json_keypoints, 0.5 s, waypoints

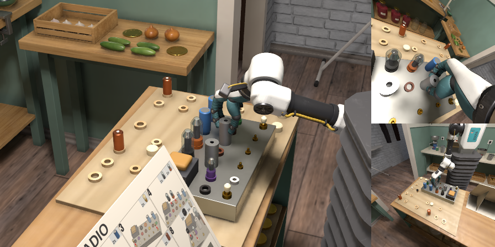R 356 -330 113, 3 -1 -100, 56 -83 3, 24, tips 15 26 124, 24 65 125, 5 64 124, -10 43 56, -22 42 51. Base. Camera 483 873 882, -2 -85 -53, -100 2 0
{"arm": {"points": [352.5, -328.5, 233.3, 344.1, -311.7, 112.7, 368.8, -348.0, 114.0], "thumb": [14.7, 25.6, 124.5], "index": [23.6, 65.1, 125.0], "middle": [5.1, 63.9, 124.0], "ring": [-10.3, 43.4, 55.6], "little": [-21.9, 41.9, 50.8]}, "base": [0.0, 0.0, 0.000]}

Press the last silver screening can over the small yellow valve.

{"arm": {"points": [353.6, -329.7, 237.6, 348.4, -319.0, 117.4, 364.7, -343.0, 118.0], "thumb": [17.5, 55.4, 114.4], "index": [21.2, 50.5, 120.5], "middle": [5.3, 52.6, 120.0], "ring": [-10.4, 43.7, 55.4], "little": [-21.5, 41.8, 50.8]}}
